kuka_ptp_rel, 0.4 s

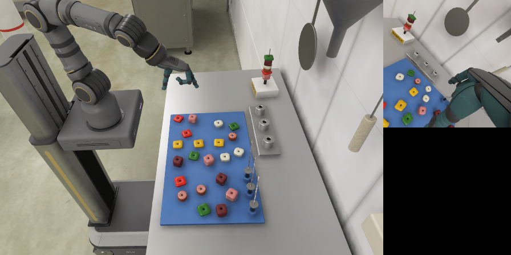R joints 20 -20 -7 118 18 50 -35, 387 -112 311, 0 0 -100, 100 0 0, 61, tips 13 -10 103, 13 89 104, 5 37 67. Torso joints 577. Base. Camera 463 -767 794, -6 70 -71, 100 1 -7

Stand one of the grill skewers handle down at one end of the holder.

PTP_REL {A1 0.61, A2 0.21, A3 -0.13, A4 1.89, A5 1.02, A6 -3.64, A7 1.80}
GRIP(49.5)
SET_thumb({thumb_x 0.1, thumb_y 9.7, thumb_z 0.9})
SET_index({index_x -1.3, index_y -10.0, index_z 0.6})
SET_middle({middle_x -0.3, middle_y -0.3, middle_z -2.8})
